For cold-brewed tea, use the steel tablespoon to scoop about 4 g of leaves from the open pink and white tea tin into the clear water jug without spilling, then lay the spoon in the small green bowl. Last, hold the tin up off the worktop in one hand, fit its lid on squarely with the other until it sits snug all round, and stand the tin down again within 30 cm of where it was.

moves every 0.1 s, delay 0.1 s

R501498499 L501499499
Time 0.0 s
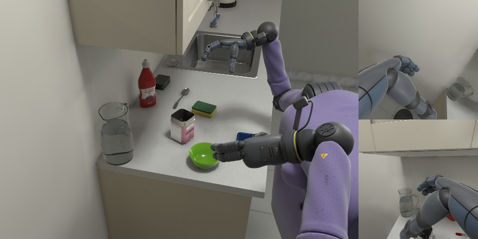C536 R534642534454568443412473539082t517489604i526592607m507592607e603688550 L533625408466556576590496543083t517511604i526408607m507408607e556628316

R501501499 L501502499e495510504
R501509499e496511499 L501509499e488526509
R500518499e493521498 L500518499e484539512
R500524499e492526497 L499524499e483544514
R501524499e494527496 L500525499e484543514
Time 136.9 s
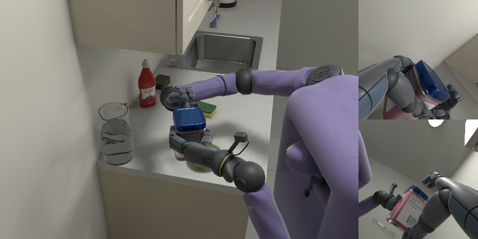C536 R507649463518524405505403476082t517469591i526612593m507612593e561661539 L508641441481499598598496519067t507500605i526418607m507417607e576698367

R500501497497497495500i500488509m500488509 L498496494e491496489
R499502497495495492500t500507504i500495503m500495503 L497495492e490494486
R499503497493493490500t500504502i500497502m500497502 L497494490e490493485
R499504496491492488500t500501501 L496493489499500501500e490492484
R499505495491491487500t500500499i500492503m500495502 L496493488e490492484
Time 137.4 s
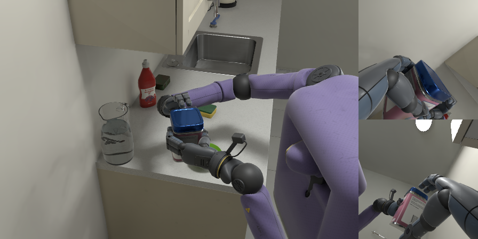C536 R506650462529512405493401485082t517481600i526599603m507599603e559665535 L506640437481499598598496519067t507500605i526418607m507417607e573696361

R499506495491491487500t500496497i500499500m500499500 L495493488e490492483
R499505494491491487500t500502501 L495494488e490492483
R499505493491491487500t500507503i500495501m500499500 L495493488e491491483
R499505492491491487500t500501501i500501500m500501500 L496493488e492490483
R499505492491491487500t500502501i500498501m500500501 L496493488e492490483
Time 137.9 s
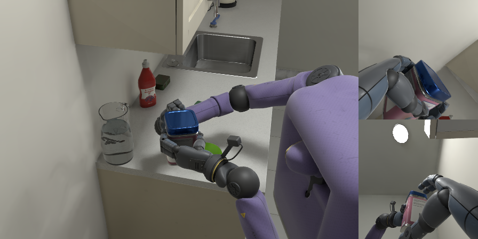C536 R505653460545487412470405499082t517484601i526595604m507595604e556672527 L503637431481500598598496519067t507500605i526418607m507417607e568692352

R499506491491491486500t500508503i500493502m500498501 L495493488e492490484
R499505490491491487500t500499500i500502500m500502500 L495493488e493489484
R499505490491491487500t500497499i500503499m500503499 L495493488e494489485
R500505490491492487500 L496494488499500500500
R500506490491492487500 L496493489
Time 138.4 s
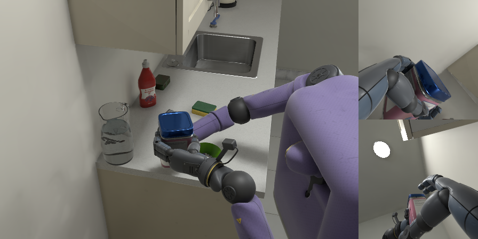C536 R504656455552460425446416507082t517484602i526597604m507597604e555679518 L499634425481500598598496519067t507500605i526418607m507417607e565687344

R499505489491491487500 L496494491
R498505488491491487500 L497495493
R498504487491491486500 L499496495
R499504487490491486500 L500497497
R499504487490491487500
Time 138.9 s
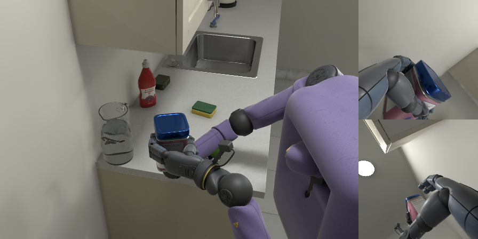C536 R503659450549435442425434509082t517483601i526598603m507598603e556685510 L497633421481501598598496519067t507500605i526418607m507417607e563684340

R499504486491491487500
R499503486491491487500
R499503485491491487500
R498503485491491487500
R498502483491491487500
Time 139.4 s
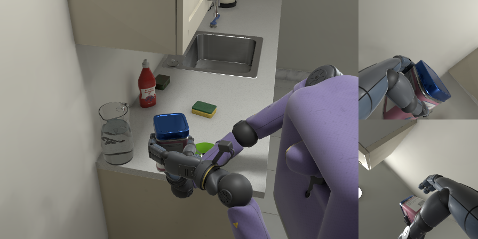C536 R501661443539416463410456505082t517483601i526598603m507598603e558691501 L497633421481501598598496519067t507500605i526418607m507417607e563684340

R498500481491491487500
R498498479491491487500
R498498477491491486500
R498497476491492486500
R498496477491492487500
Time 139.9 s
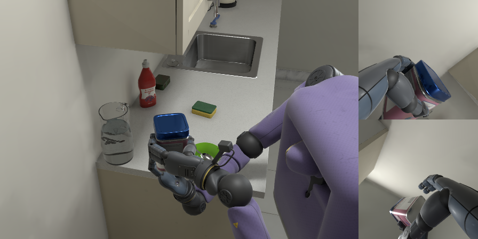C536 R499661432520403484402481494082t517483601i526598603m507598603e561695492 L497633421481500598598496519067t507500605i526418607m507417607e563684340

R499495479492492488500
R499495481493492489500
R500495486494494492500
R500495490496496494500
R500497495
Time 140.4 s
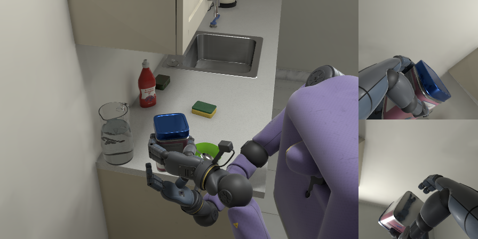C536 R497659422501400499402499482082t517483601i526598603m507598603e564698482 L497633421481500598598496519067t507500605i526418607m507417607e563684340

hold
R502498500500500500500
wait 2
R501499501
hold
R500499502 L502498501
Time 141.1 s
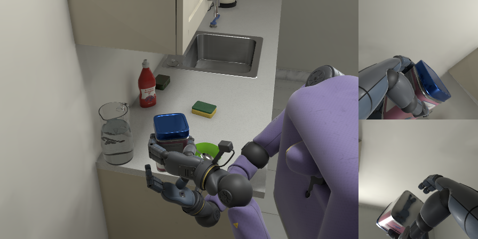C536 R497659422500400499402500482082t517483601i526598603m507598603e564698482 L497633421481500598598496519067t507500605i526418607m507417607e563684340

R501499502
R501499502
hold
hold
R502495500t500503502i500496502m500496502
R502492499t500505502i500497501m500498501
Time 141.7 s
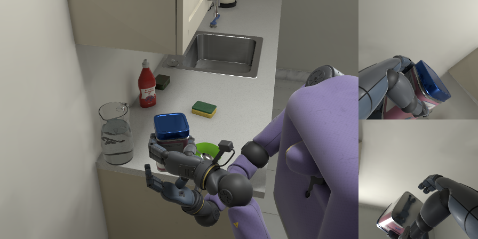C536 R497659422500400499402500482082t517483601i526598603m507598603e564698482 L497633421481500598598496519067t507500605i526418607m507417607e563684340

R502488498500501500500t500513504i500492502m500496501
R502485498t500502501i500499501m500499501
R502484499e496496499
R502485499e495496500
R502487500
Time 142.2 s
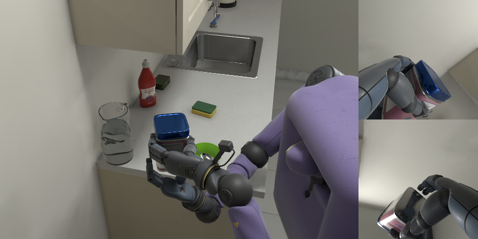C536 R497653422500400499401500483082t517489604i526594605m507594605e564697482 L497633421481500598598496519067t507500605i526418607m507417607e563684340

R502489500
R501490500
R501493500
hold
hold
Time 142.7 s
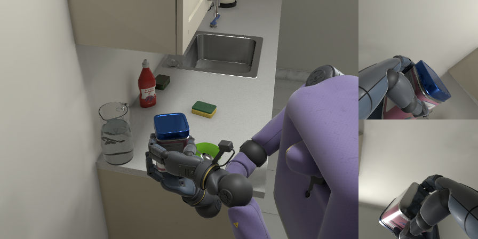C536 R497648421500400499401500483082t517487603i526594606m507594606e563697482 L497633421481500598598496519067t507500605i526418607m507417607e563684340

R502498501
hold
hold
R501499500t500506502i500494501m500494501
hold
Rt500501501
